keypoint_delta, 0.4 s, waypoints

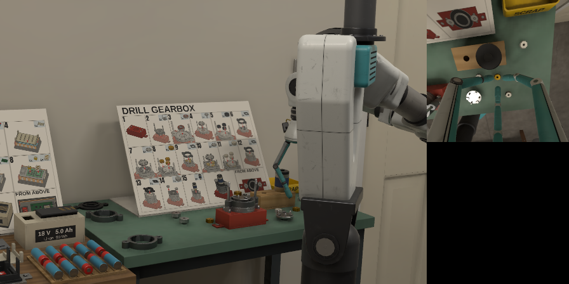R 241 455 1789, 0 100 0, 99 0 -11, 25, tips 0 -19 199, 16 10 199, -16 9 199. Base. Camera 500, 1 18 98, 100 -4 0

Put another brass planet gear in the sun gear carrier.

R499533498502500501493501503i500500500m500501500 B500500500
